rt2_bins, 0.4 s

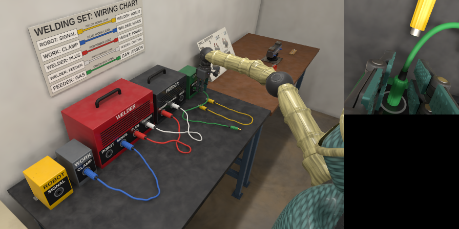R 926 -680 72, 9 1 -100, -8 100 0, 29. Base. Camera 146 524 932, 52 -61 -60, -76 -64 0

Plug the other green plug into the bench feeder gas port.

0 128 129 129 128 128 128 189 128 128 128
